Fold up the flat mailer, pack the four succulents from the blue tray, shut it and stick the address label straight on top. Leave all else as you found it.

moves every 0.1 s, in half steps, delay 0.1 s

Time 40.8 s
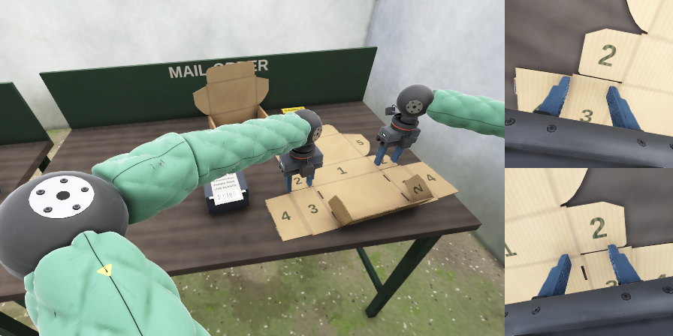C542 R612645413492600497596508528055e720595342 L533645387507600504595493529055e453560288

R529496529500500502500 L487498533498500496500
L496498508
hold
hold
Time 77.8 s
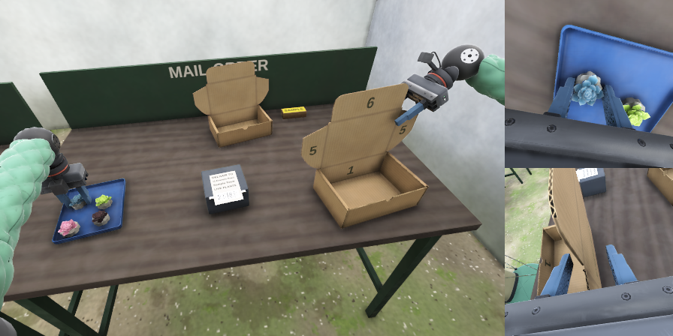C542 R595600405423558474470503595050e730599337 L370649374500600500595500530041e424581258

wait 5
L504494496
hold
hold
hold
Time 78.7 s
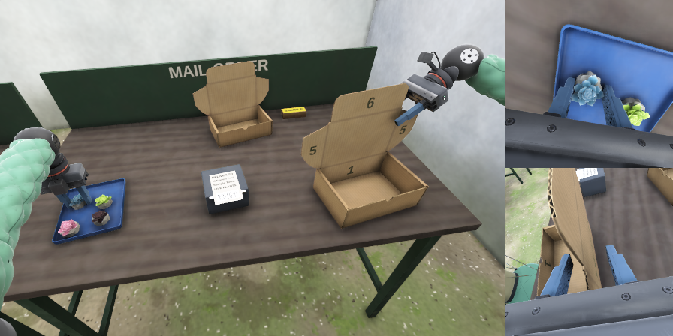C542 R595600405423558474470503595050e730599337 L370649374500600500595500530041e424581258

R502496498500500500460 L502460498
R502498498500500500460 L506424498
R504498498500500500460 L524396495e515462513
R504496498500500500476 L548394492
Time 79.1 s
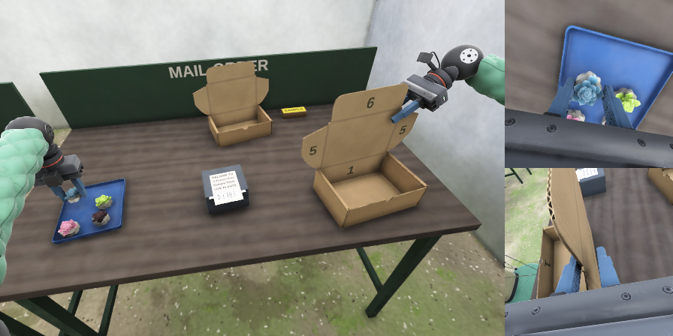C542 R595600405423558474470503595013e730599337 L371639374500600500595500530041e424578257

L585420490
L615460485e491480470
L631484484e491484468
L637490484e495486478
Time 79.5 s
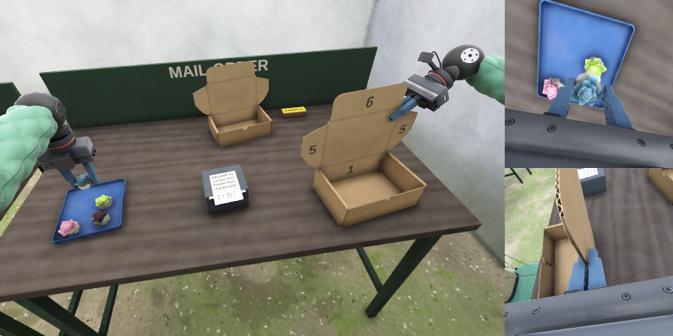C542 R595600405423558474470503595002e729599337 L394625371499600500595501530041e421568246

L637494484500498498500e497492488
L637494484e500494496
L635494484e504492504
L637494484e507490512
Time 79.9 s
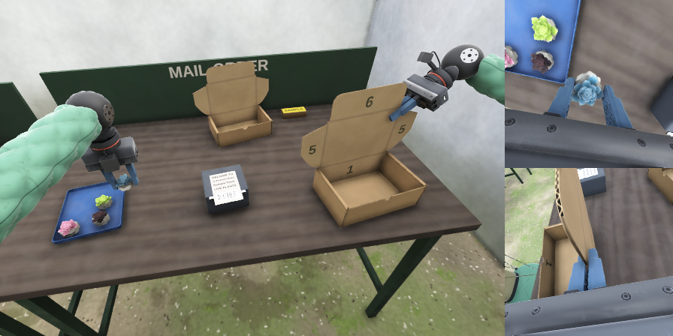C542 R595600405423558474470503595002e729599337 L423624368499600500595500531041e419565240

R502498498 L637492486e511488518
L637494486e513490525
L635494486e517486531
L635494486e519484535
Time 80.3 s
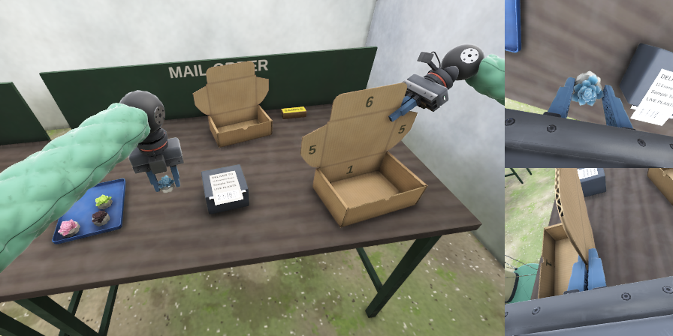C542 R595600405423558474470503595002e729599337 L448623365499600500595500531041e420563240

L637494484e522482541
L639494484e526480547
L637494484e532480553
L637494486e536478558
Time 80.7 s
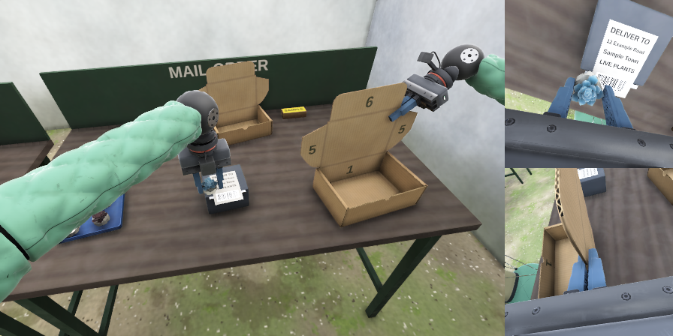C542 R595600405423558474470503595002e729599337 L481622361500600500595500531041e425556247

L635494486e539478562
L637494484e543476564
L635494488e549476568
L632492494e557476574
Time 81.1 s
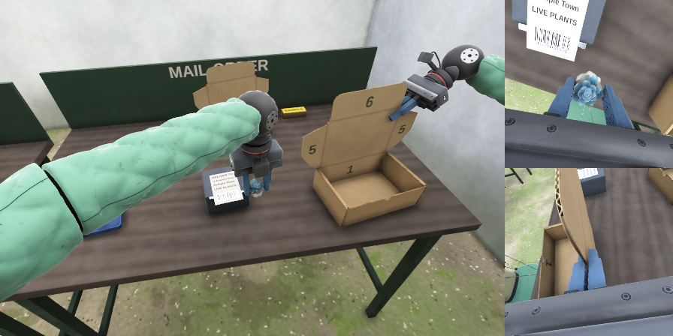C542 R595600405423558474470503595002e729599337 L506622359500600500595500531041e431552255

L636494508e568476587
L631496524e576482593
L629496537e588486600
L626498545e594492600
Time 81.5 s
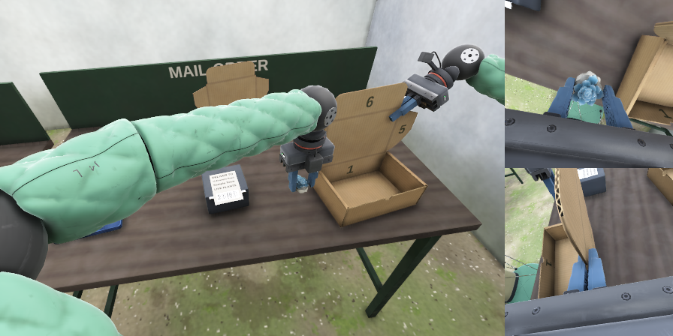C542 R595600405423558474470503595002e729599337 L535621362500600500595500531041e444545270

L622498547e596496594
L624496549e602500592
L622496549e606506589
L620498549e609510583
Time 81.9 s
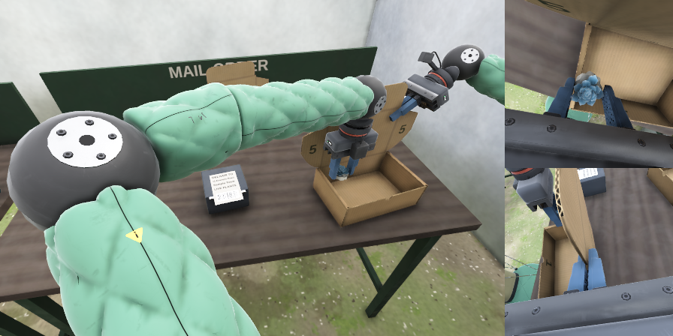C542 R596600405422557474470503595002e729599337 L561621373500600500595500531041e465542289

L620508547e611518579
L610528543e603530574
L577568531e575548563
L541602518e546562552
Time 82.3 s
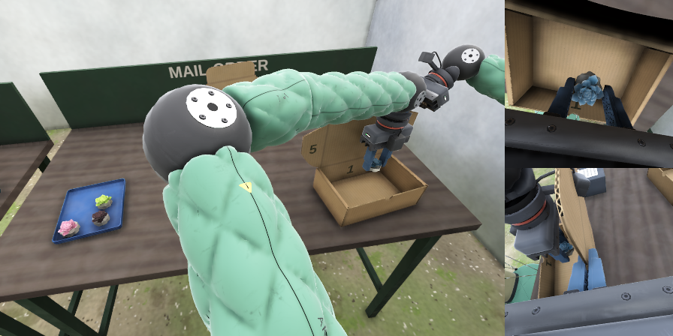C542 R596600405422557474470503595002e729599337 L588629383500600500595501531041e490545307

L512604505e522564539
L500580498e511554528
L496552496e509542520
L498526498
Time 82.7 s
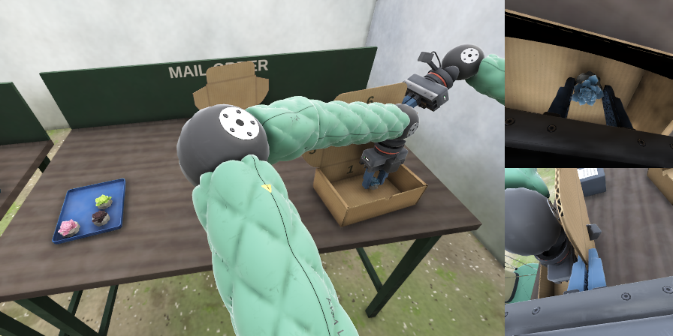C542 R595600405423558474470503595002e729599337 L590646384500600500595500531041e492553311

hold
L498500498
hold
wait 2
L498496498
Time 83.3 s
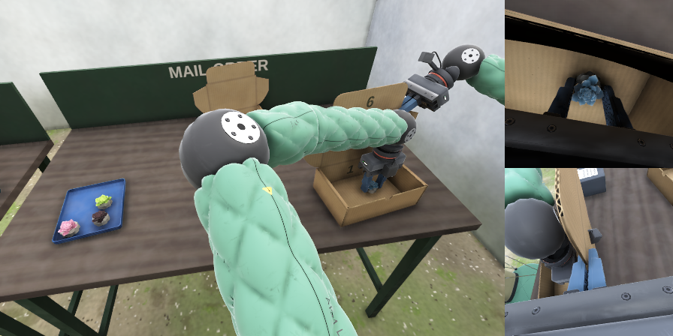C542 R596600405422558474470503595002e729599337 L590649384500600500595500531041e492555312

L496498498
L494498498
hold
hold
hold
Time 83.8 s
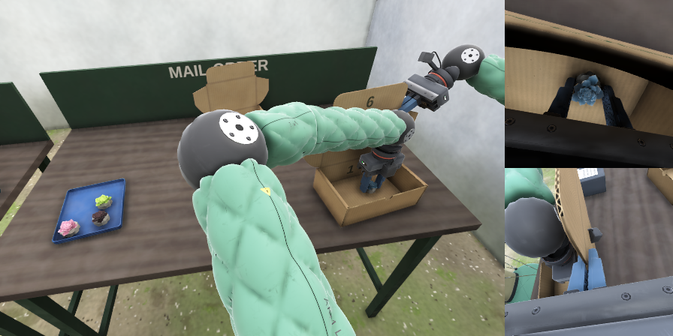C542 R596600405423558474470503595002e729599337 L589649384500600500595500531041e492555311

L500496498500500500523
L498494498
hold
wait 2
L500492498
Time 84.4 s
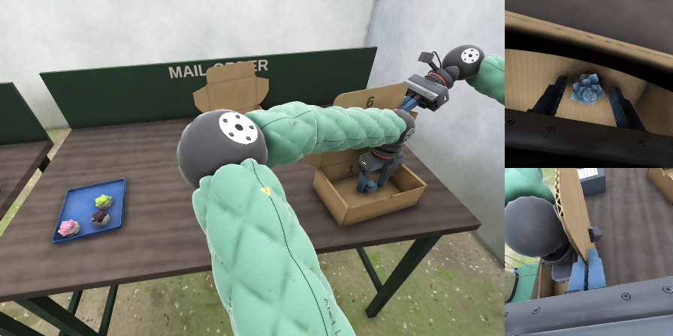C542 R596600405423558474470503595002e729599337 L589649384500600500595500531064e492555311

L500464498
L498428496e504478494
L488394493e495462482
L473384487e483460473
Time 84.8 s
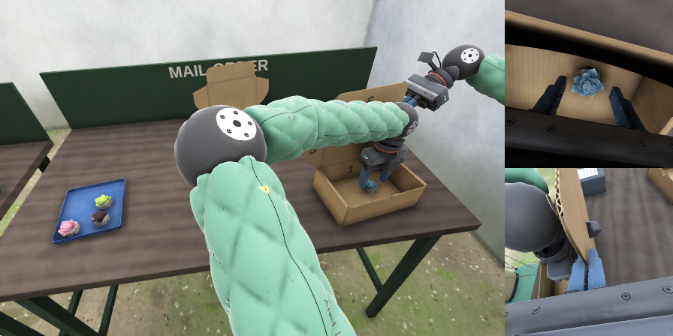C542 R596600405423558474470503595002e729599337 L589641384500600500595500531064e491551310

L435410471e452472462
L398448456e420488451
L376476449e402500442
L372490447e403508438
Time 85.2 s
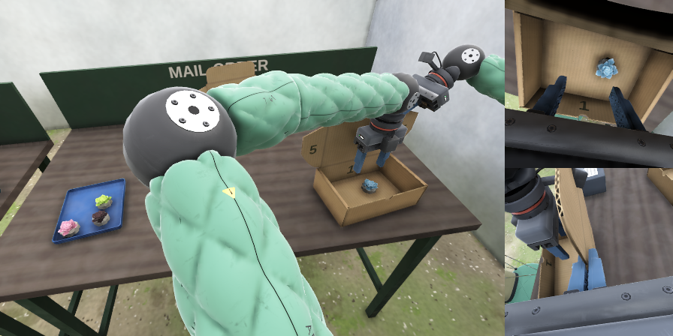C542 R596600405423558474470503595002e729599337 L576623379500600500595500531064e479542299

L376496447e409514438
L374496447e409518432
L374494447e411522428
L372496447e413526424
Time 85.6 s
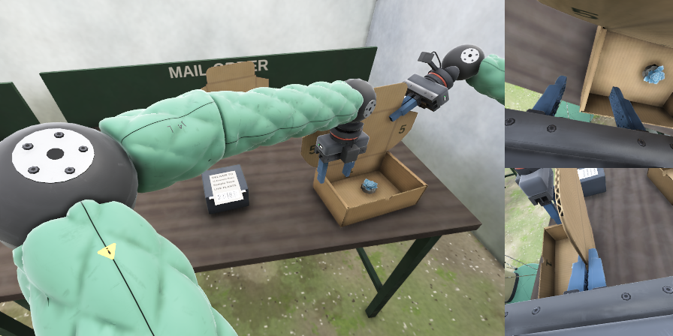C542 R596600405422557474470503595002e729599337 L549622368500600501595500531064e457543283

L372496457e423528427
L369496466e431530429
L369500482e441534439
L368500498e452534450
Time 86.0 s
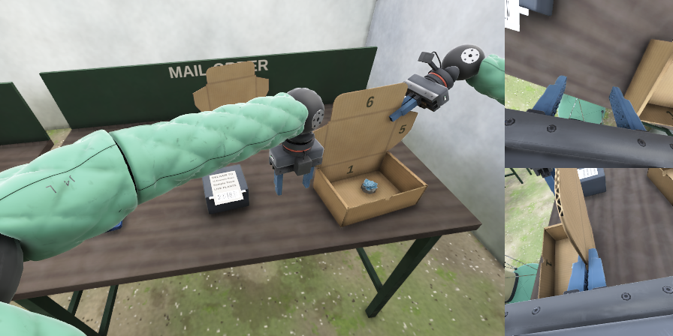C542 R596600405423558474470503595002e729599337 L521622359500600500595499531064e439547264

L367502510e462534460
L365500514e467534465
L367500514e473530471
L369500514e477530477
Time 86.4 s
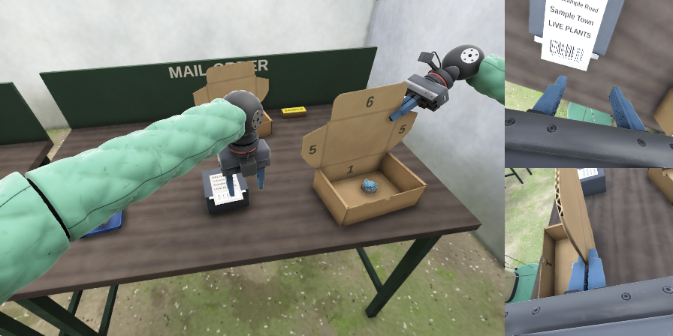C542 R595600405423558474470503595002e729599337 L489622361501600500595499531064e426556249

L367500514e481528481
L367502512e485526485
L369502512e488524491
L367500514e492522500
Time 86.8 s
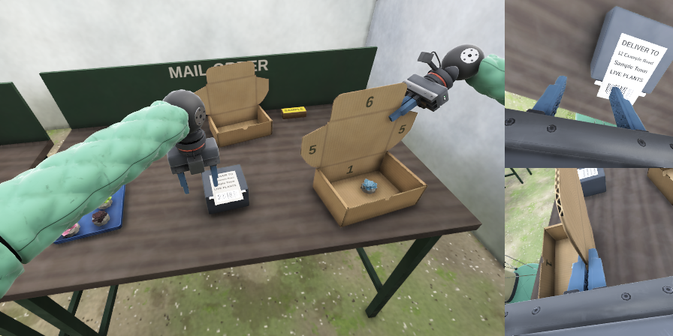C542 R595600405423558474470503595002e729599337 L460623364501600500595499531064e421561242

L369500514e496522508
L371500515e499518514
L367500514e503516520
L371498515e507516528
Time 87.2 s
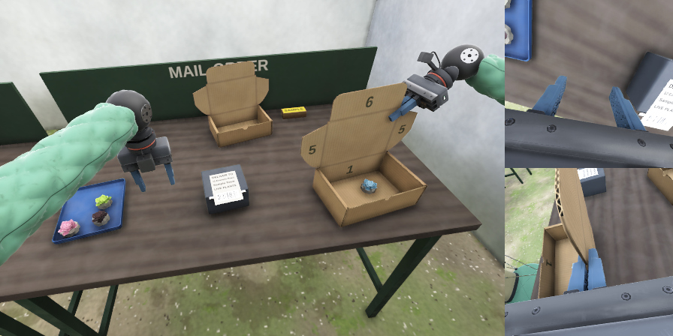C542 R595600405423558474470503595002e729599337 L430624368501600500595499531064e420565241

L371498515e510516536
L371500517e514516547
L373514517e518522555
L387530515e520528559
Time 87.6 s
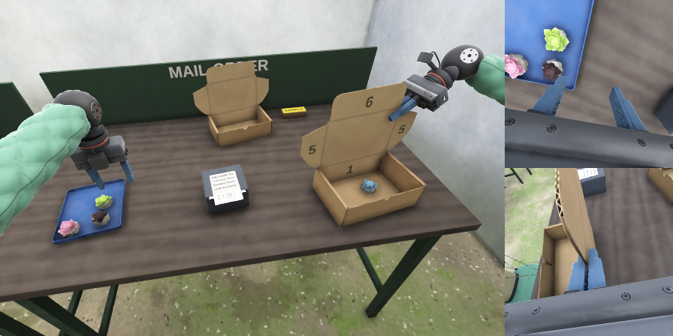C542 R595600405423558474470503595002e729599337 L402625371501600500595499531064e421568246

L432552509
L474562503
L498540500
hold
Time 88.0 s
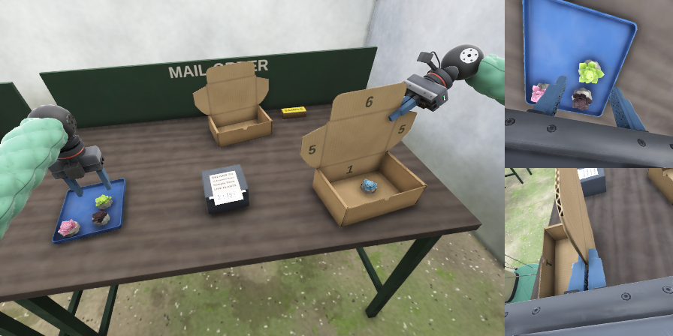C542 R595600405423558474470503595002e729599337 L389636373501600500595499531064e421573249

hold
L504496498
hold
L504498500
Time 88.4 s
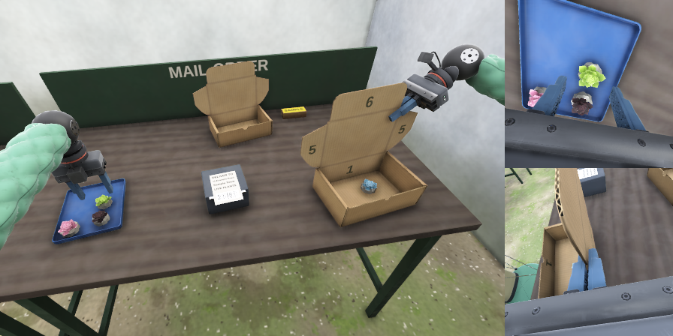C542 R595600405423558474470503595002e730599337 L389638373500600500595500531064e421574249

L508496500
hold
hold
hold
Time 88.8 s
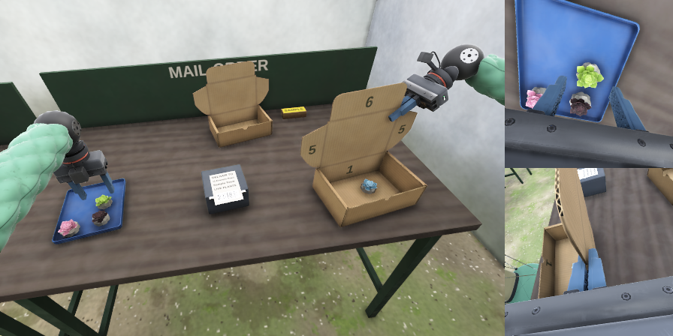C542 R595600405423558474470503595002e729599337 L389638373500600500595500531064e421574249

L502510500500500500497
L500526500
L500536500e509520526
L502536498502500500497e507516524
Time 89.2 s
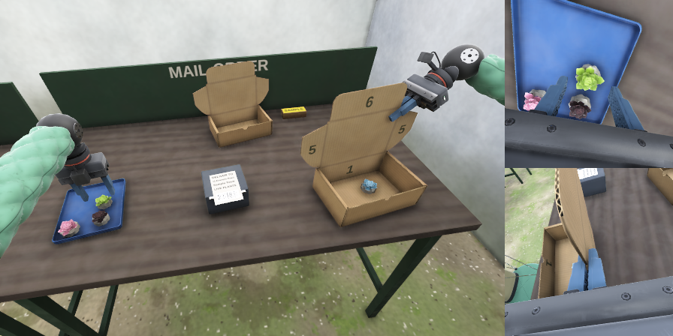C542 R595600405423558474470503595002e729599337 L389642373500600500595500531061e421576250

L504530498
L502520498500500502497
L502510498
L504500498500500500497
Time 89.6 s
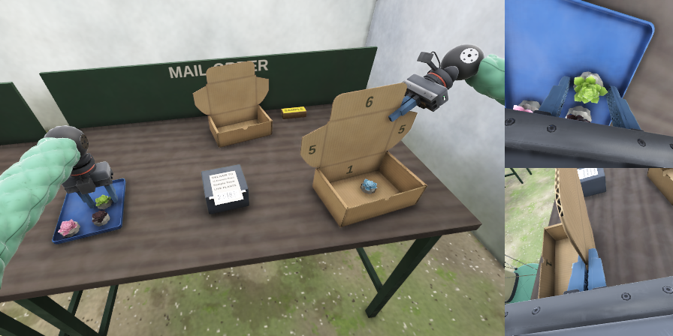C542 R595600405423558474470503595002e729599337 L389649373500600500595500531055e421577250

hold
L502496496500500500497
hold
L502496498500500500497
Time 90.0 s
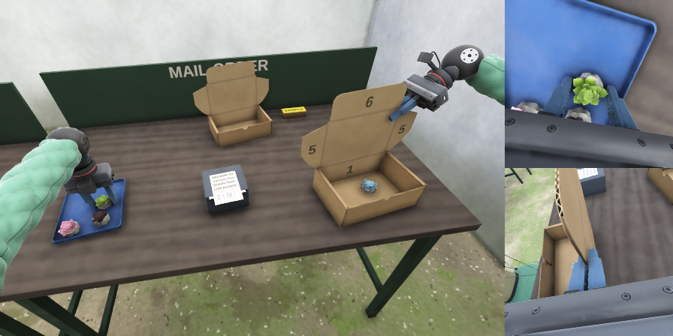C542 R595600405423558474470503595002e729599337 L389649373500600500595500531049e421577250

hold
L502494498500500500497
hold
hold
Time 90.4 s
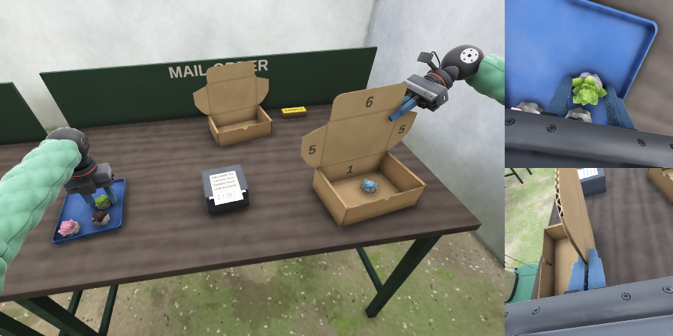C542 R595600405423558474470503595002e729599337 L389649373500600500595500531044e421577250

L502496498500500500497
hold
hold
hold
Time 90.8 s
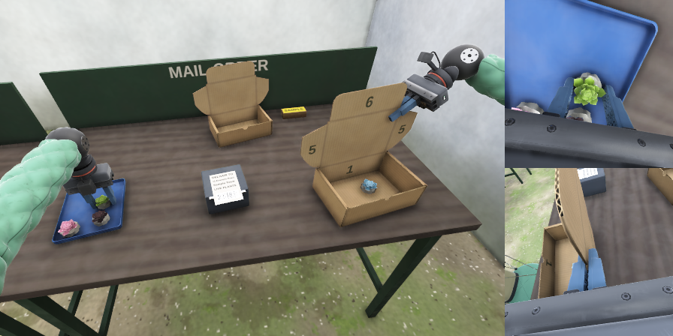C542 R595600405423558474470503595002e729599337 L389649373500600500595500531041e421577250

L502494498500500502497
L502490498500500502496
L502462498500500500509
L506430498500500500497
L522400495e512470510
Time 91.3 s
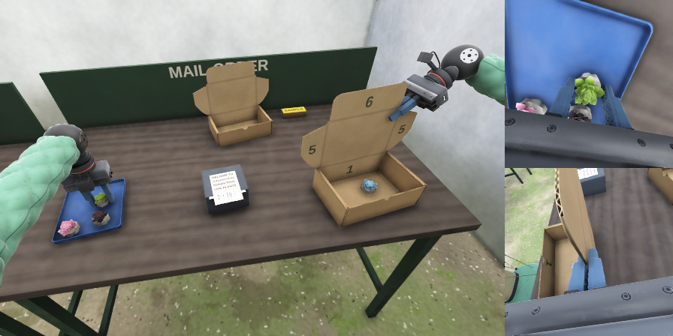C542 R595600405423558474470503595002e729599337 L389642373500600500595500531040e421575250

L544392492e512460505
L581418489500498500496e508464496
L613458487500500500509e502480492
L629484483500500498497e500488494
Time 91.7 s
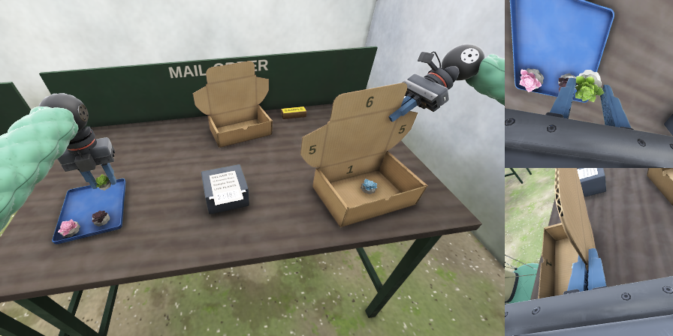C542 R595600405423558474470503595002e730599337 L405626371499600500595501531037e420567244

L633490486500500498496e502492498
L637492484e506490506
L625494485500500500497e509488514
L570494491e509494520
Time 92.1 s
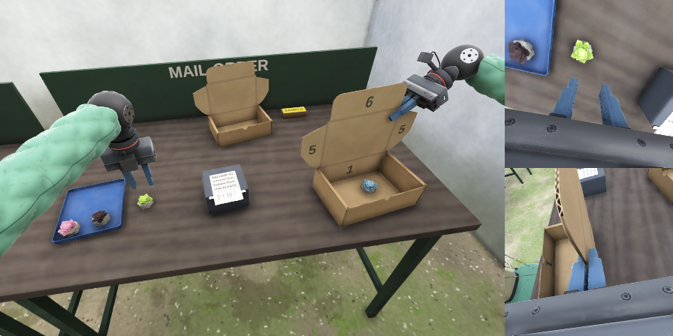C542 R595600405423558474470503595002e729599337 L432625368499600501595501531030e420564241

L526496495500500498497
hold
L500500498500500498497
hold
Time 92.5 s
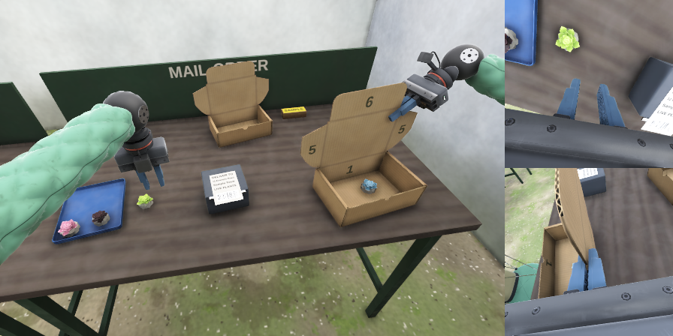C542 R595600405423558474470503595002e729599337 L435625368500600501595500531024e420564241

L502496498500500500497
hold
L502496498500500500497
hold
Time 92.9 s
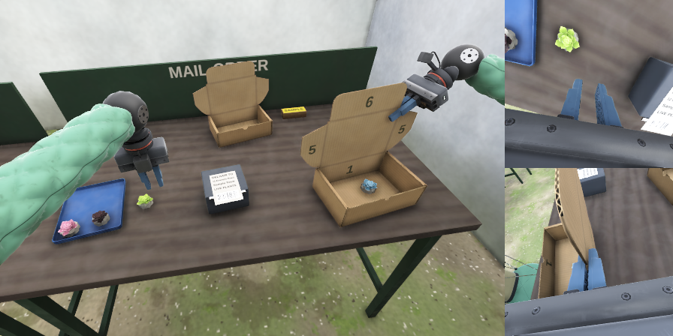C542 R595600405423558474470503595002e729599337 L435625368500600501595500531018e420564241

L502496498500500500497
hold
L504496498500500500497
hold
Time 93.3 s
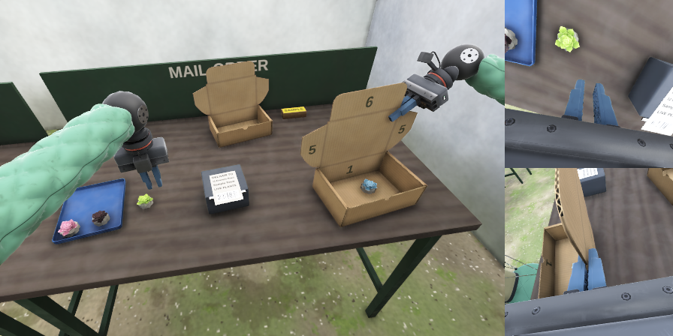C542 R595600405423558474470503595002e729599337 L435625368500600501595499531012e420564241

L502496498500500500497
hold
L502496498500500502497
hold
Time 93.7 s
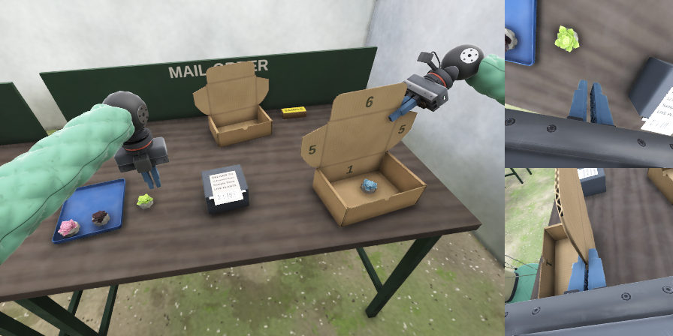C542 R595600405423558474470503595002e729599337 L435625368500600500595500531000e420564241

L498496500500500500540
L469496513500500500540
L439500523500500500540
L429514529500500500540
